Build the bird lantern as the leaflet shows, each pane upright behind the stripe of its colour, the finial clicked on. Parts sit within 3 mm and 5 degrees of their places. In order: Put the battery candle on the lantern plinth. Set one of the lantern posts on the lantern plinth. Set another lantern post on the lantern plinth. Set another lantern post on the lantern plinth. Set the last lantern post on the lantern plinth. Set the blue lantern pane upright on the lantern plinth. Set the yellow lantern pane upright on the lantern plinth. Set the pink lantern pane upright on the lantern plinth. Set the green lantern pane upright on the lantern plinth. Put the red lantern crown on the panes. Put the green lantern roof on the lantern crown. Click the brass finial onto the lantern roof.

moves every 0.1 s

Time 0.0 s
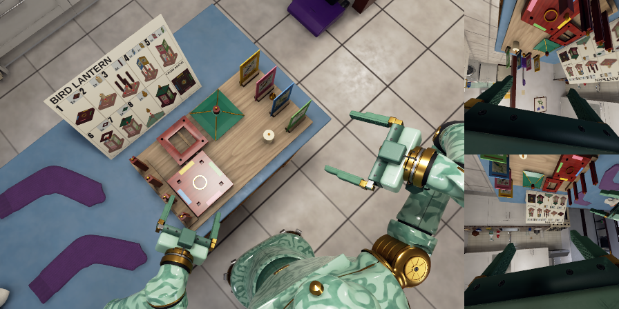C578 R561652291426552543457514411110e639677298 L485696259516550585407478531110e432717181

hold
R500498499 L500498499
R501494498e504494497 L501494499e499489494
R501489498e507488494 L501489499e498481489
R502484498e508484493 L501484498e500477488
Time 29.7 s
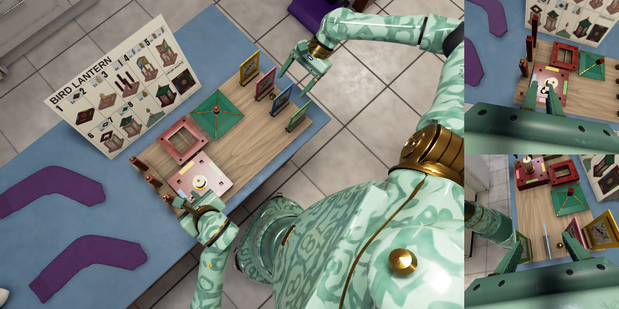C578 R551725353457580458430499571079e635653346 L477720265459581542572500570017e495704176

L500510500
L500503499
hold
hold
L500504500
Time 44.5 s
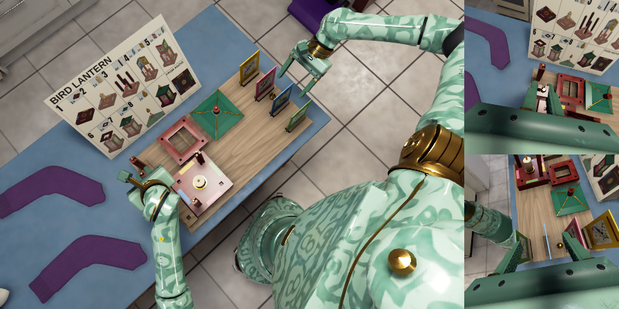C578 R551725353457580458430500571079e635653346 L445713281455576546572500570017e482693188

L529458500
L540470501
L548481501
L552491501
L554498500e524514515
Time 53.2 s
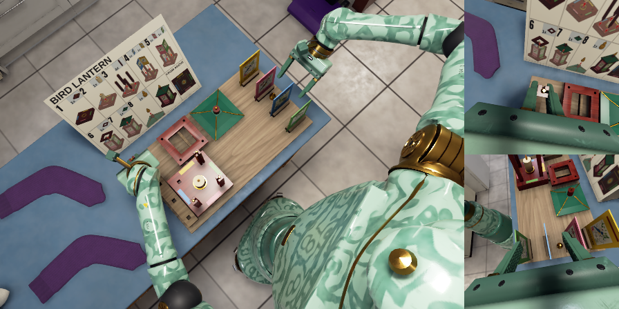C578 R551725353457580458430500571079e635653346 L431735295460581542572500569017e481684205

L500485500
L501476499500502500500e491493495
L503471499500504500500
L506475498500509499500
L510482497500514499500
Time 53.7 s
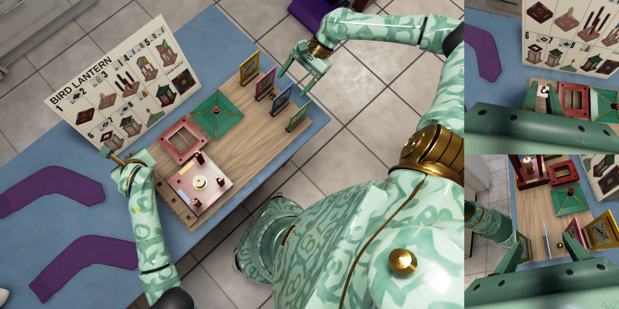C578 R551725353457580458430500571079e635653346 L432723294464581546578500562017e477681202

L512489496500517500500
L514494496500518500500
L515497497500519500500
L514498496500519500500
L514498496500519500500
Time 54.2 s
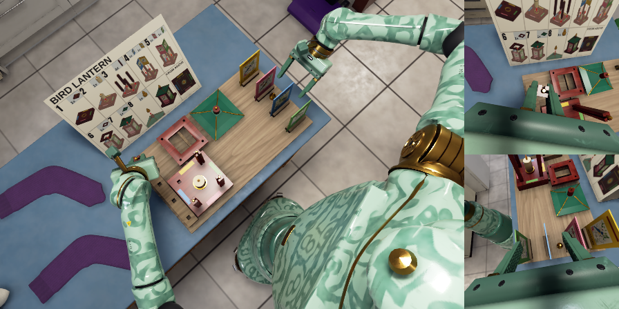C578 R551725353457580458430500571079e635653346 L440720293481581555595501532017e474681195

L514498495500519499500
L514498495500519499500
L514498495500519500500
L514498495500519500500
L514498495500519500500
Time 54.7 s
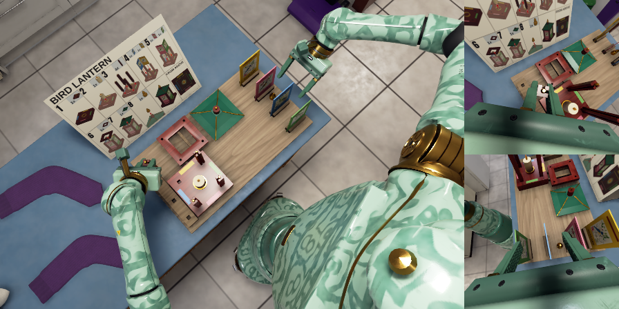C578 R551725353457580458430500571079e635653346 L447719290501581558600501497017e473681191

L514497495500518500500
L514498494500518499500
L514498494500519499500
L514498494500519500500
L514498494500519500500
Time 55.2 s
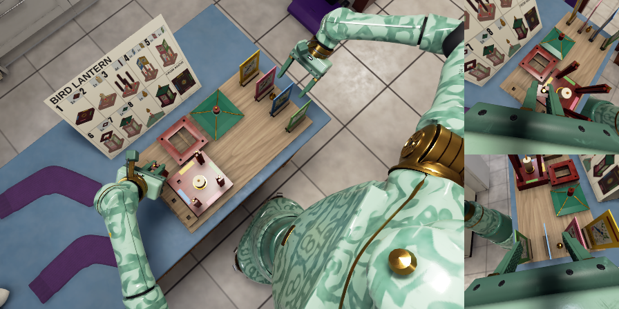C578 R551725353457580458430500571079e635653346 L454718288519581555594501466017e472679191

L514498494499519500500
L514499493499518500500
L513500493500518500500
L513503494500517499500
L511505495500515499500
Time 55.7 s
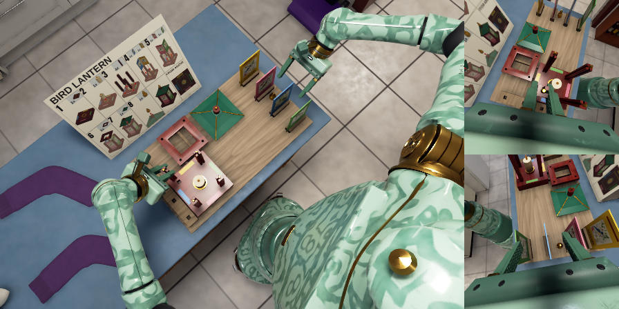C578 R551725353457580458430499571079e635653346 L462719284538581544575500434017e472678194

L508509496500511500500
L504510497500506500500
L502507498
L501502499
L500499500500500501500
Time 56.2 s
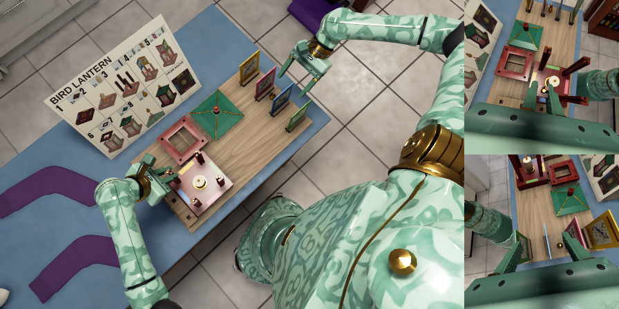C578 R551725353457580458430500571079e635653346 L464722283542581541570500428017e473679196

L500499500
L500500500
L500504499
L500507499
L500510499
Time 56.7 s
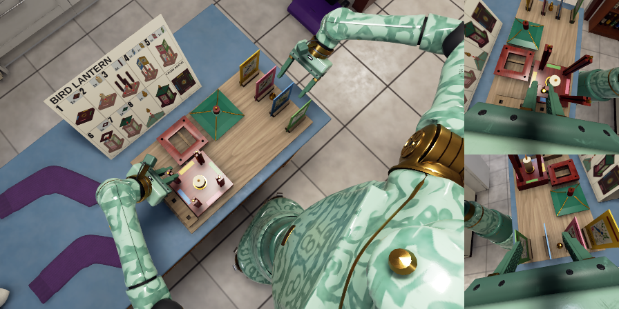C578 R551725353457580458430499571079e635653346 L464725283542581541570500428017e473679196

L500512500
L500511500
L500507500
L500506499
L500506499
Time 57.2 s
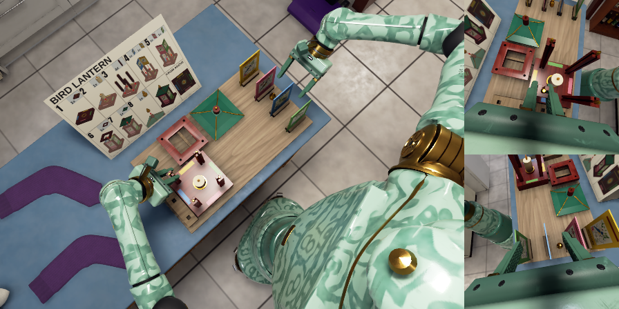C578 R551725353457580458430499571079e635653346 L464730283542581541570500428017e475681197

L500507500
L500507500
L500506500
L500504499
hold
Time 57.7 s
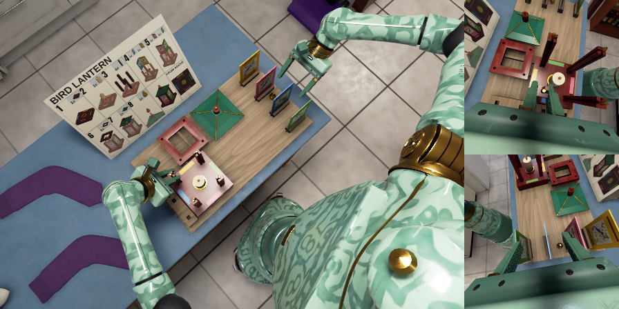C578 R551725353457580458430500571079e635653346 L464733283542581541570500428017e476682198

hold
L500500500500500500525
hold
hold
hold
R500500500500500500460 L500498499
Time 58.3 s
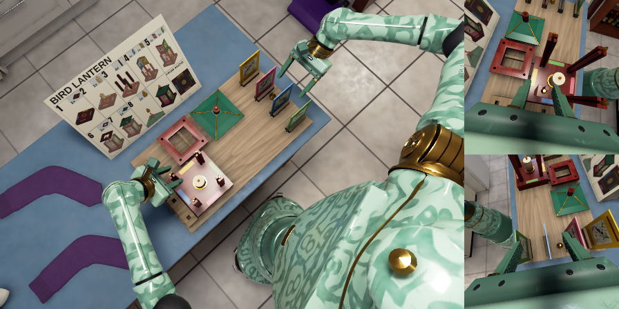C578 R551725353457580458430500571079e635653346 L464733283542581541570500428042e476682198

R500504501500501500460 L499494498
R500508501500501500460 L497488496
R500510501500501500485 L493478492500499500500
R500509501 L489469487500498500500
R500505500 L487466479500494499500
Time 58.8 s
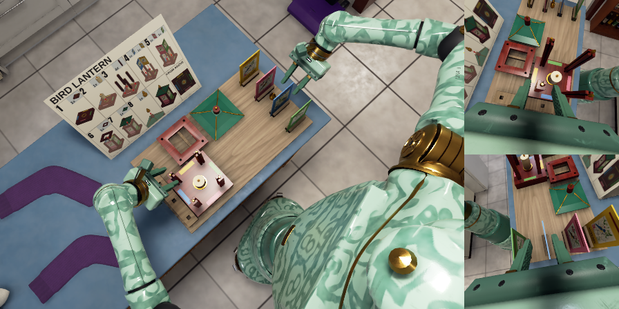C578 R551729354456580458431500572039e634657346 L461724280541581542571501430042e473679193

L485467471501490499540
L483469466501487499540
L482470464501485499540
R500500500 L482471462501484499528
R500500500 L482471462501485499500
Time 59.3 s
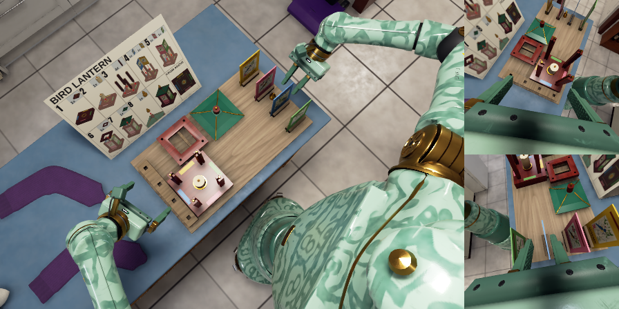C578 R551729354456580458431500572034e634657346 L452707262529580552586502449110e468675170

L481471462502485498500
L481471462502485498500
L481471462501485499500
L482471462501485499500
L483474465501486499500
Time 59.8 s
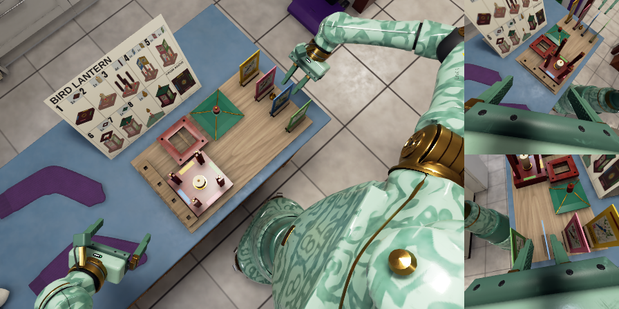C578 R551729354456580458431500572034e634657346 L442691242514578560597501476110e469666147

L485477469501488499500
L489483478501491499500
L493490487501494500500
L497495494
hold
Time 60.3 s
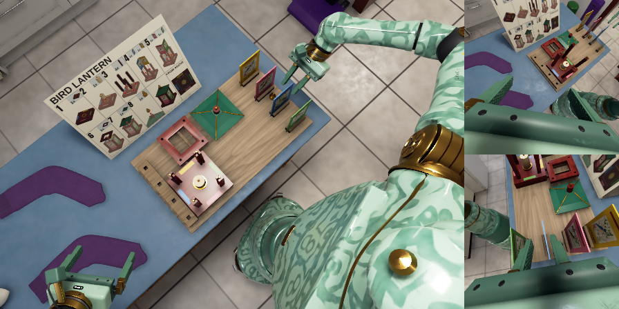C578 R551729354456580458431500572034e634657346 L437683231505577563600501491110e472660137

hold
hold
hold
R499503499
R498508498
R497513496
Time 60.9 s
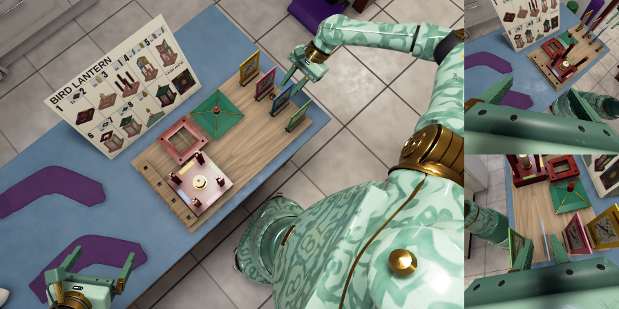C578 R550732353456580458431500572034e634659345 L437683231505577563600501490110e471660137

R496516495
R496517495
R496515495
R496512496
R497509497
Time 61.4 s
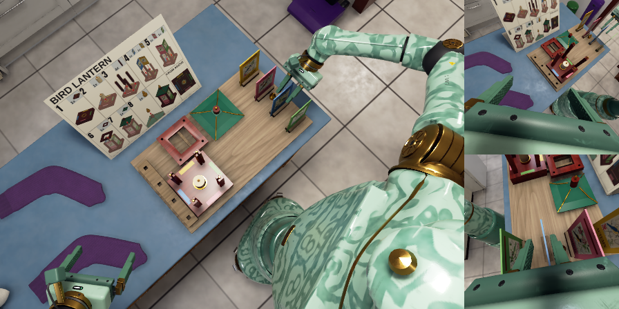C578 R548740351456580458431500572034e632667343 L437683231505577563600501490110e471660137

hold
R500501500
hold
R501500500500500500466
hold
hold
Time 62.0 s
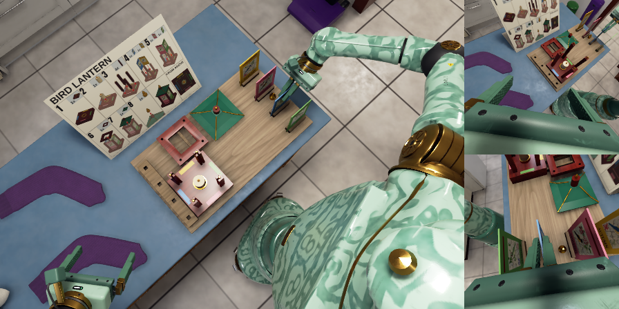C578 R548741351456580458431500572002e631668343 L437683231505577563600501490110e471660137

hold
hold
hold
R500493500
R500486499
R499477498
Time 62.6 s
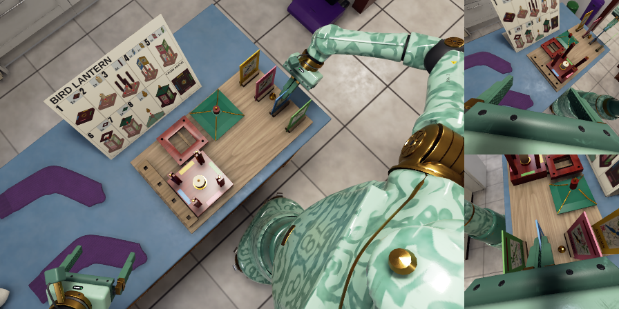C578 R548737350456580458431500572002e632666344 L437683231505577563600501490110e471660137

R496469494500502500500
R489466484500507500500
R482468474500512500500
R477471467499516500500
R475474463499517500500
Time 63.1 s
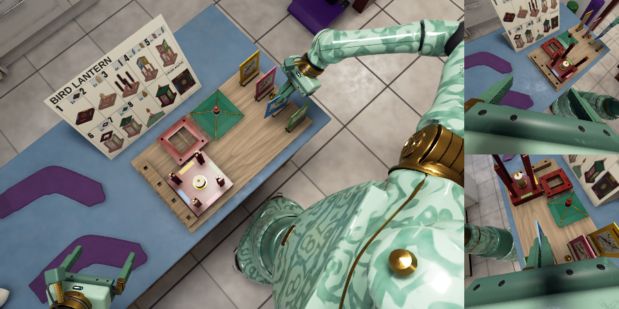C578 R539720339449580469447499585002e635652347 L437683231505577563600501490110e471660137

R475477462499517501500
R474478462500518501500
R473477463500519500500
R472477465499519500500
R471478466499519501500
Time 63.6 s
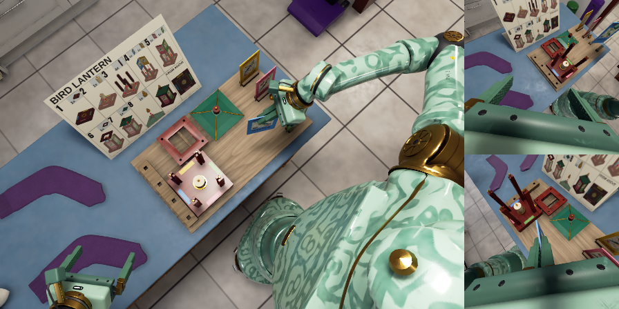C578 R525708319441580487478499598002e629663346 L437683231505577563600501490110e471660137

R471479468500519500500
R469478468500519500500
R468478470500519500500e427539487
R468478471500519500500e420528484
R468478471500519500500e418514482
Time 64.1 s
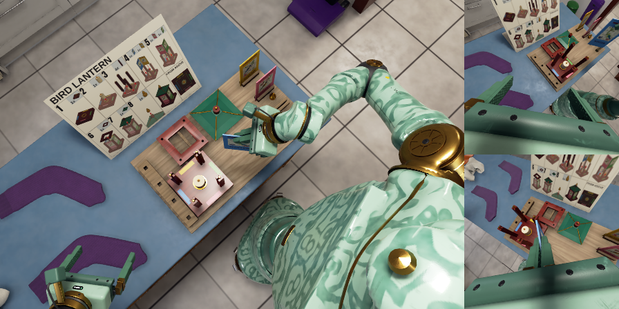C578 R508696302439579509513499599002e594685340 L437683231505577563600501490110e471660138

R467479473500519500500e419500480
R466478474500519500500e423486480
R465478474500518500500e426463486
R464478474500518500500e432441492
R464479476499518500500e440430489
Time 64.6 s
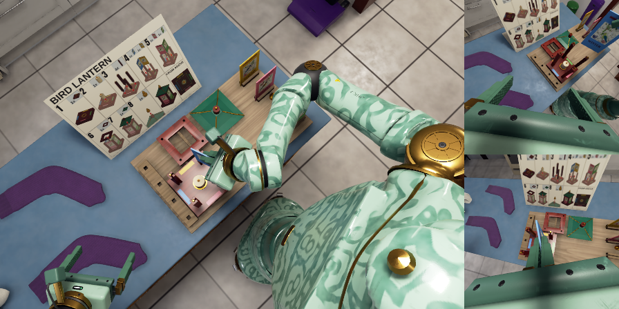C578 R488685287445578530546498589002e553671331 L437683231505577563600501490110e471660137

R464481477499519500500e448430480
R465488477499519500500e457441471
R466498478499517500500e466461465
R474513482498513500500e478493468
R483525488498509501500e488514476
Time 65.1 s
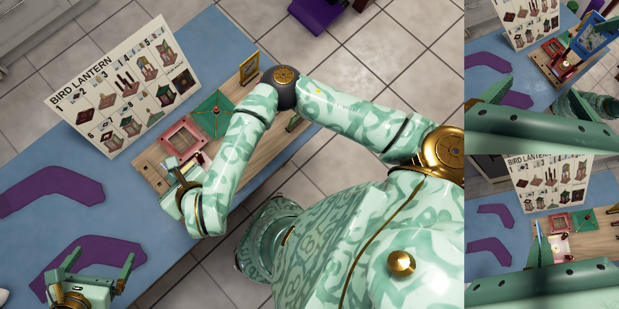C578 R471685276457578544570499571002e532647315 L437683231505577563600501490110e471660137

R492526495499505501500e496519487
R498520499e500516494
R501511500
R501504500
hold
hold
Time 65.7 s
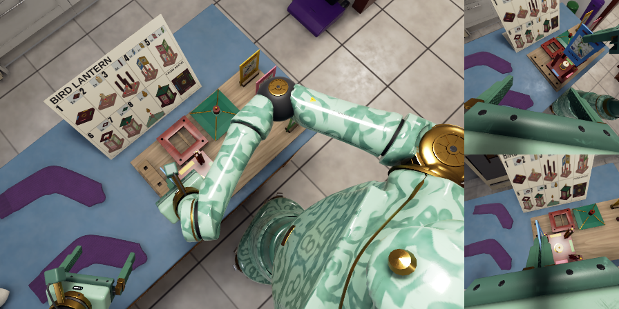C578 R470692275457578545572499569002e531653312 L437683231505577563600501490110e471660137

R500504501
R500509501500501500500
R500511501
R500510501
R500505501
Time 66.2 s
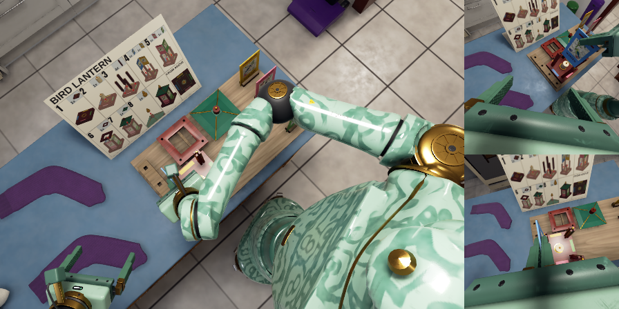C578 R469696276458578546573499569002e531656311 L437683231505577563600501490110e471660137

hold
hold
hold
hold
R501502500501501501500
R501504500
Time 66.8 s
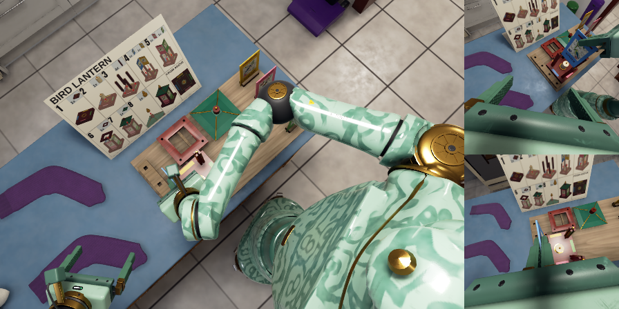C578 R470697276458578546573499568002e532656311 L437683231505577563600501490110e471660137

R501505500
R501507500
R500511500
R500515500
R501522500
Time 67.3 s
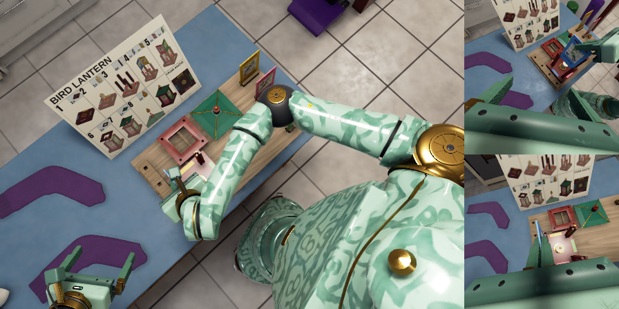C578 R470703276458578547573499568002e532659311 L437683231505577563600501490110e471660137

R501528500
R501532500
R501533499
R501533499
R501531500
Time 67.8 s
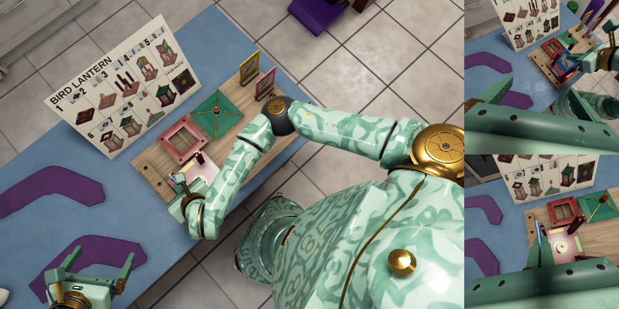C578 R470721276458577547573499568002e535669308 L437683231505577563600501490110e471660137

R501524500
R501515500
R501508500
hold
hold
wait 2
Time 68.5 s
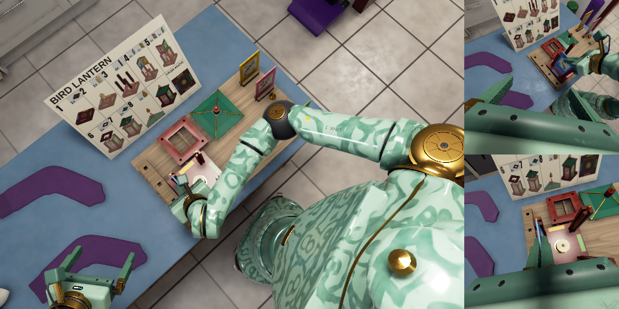C578 R470727276457577547573499568002e536672307 L437683231505577563600501490110e471660137

R500503500
R500506500
R500509499
R501509499
R501508500
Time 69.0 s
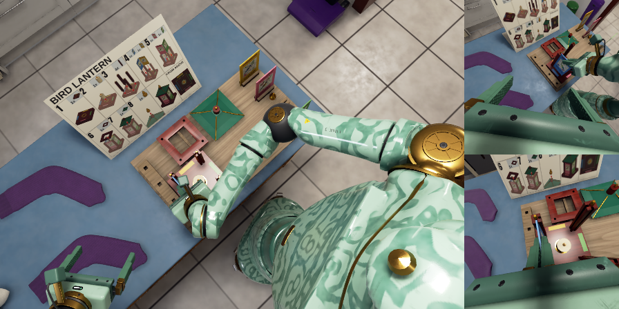C578 R470731276457577547573499568002e536674306 L437683231505577563600501490110e471660137

R500506500
hold
hold
hold
R501499500500500500532
hold
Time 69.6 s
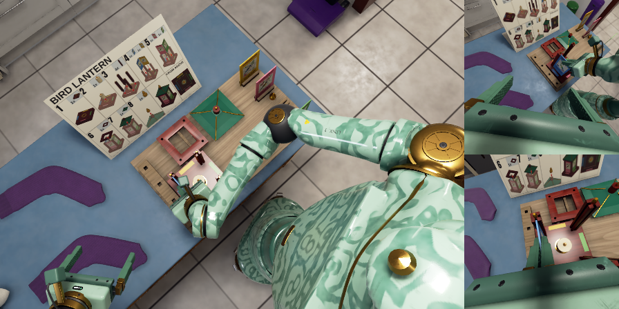C578 R470732276457578547573499568011e537675306 L437683231505577563600501490110e471660137

hold
R500500500
R501497499
R503491497
R505480495e497492504
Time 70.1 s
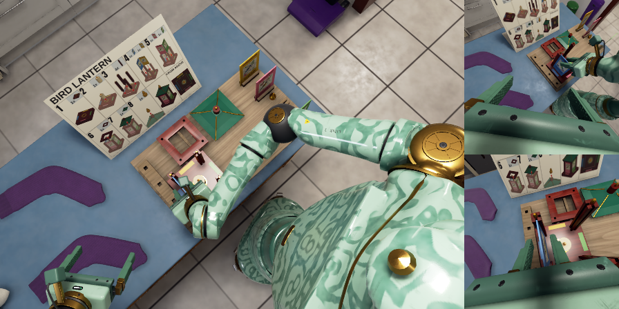C578 R470731275457578547573499568034e537674306 L437683231505577563600501490110e471660137

R507468493e495488504
R507463494e496486506
R506463497500500499500
R507471506499497497500
R510482518497493493500
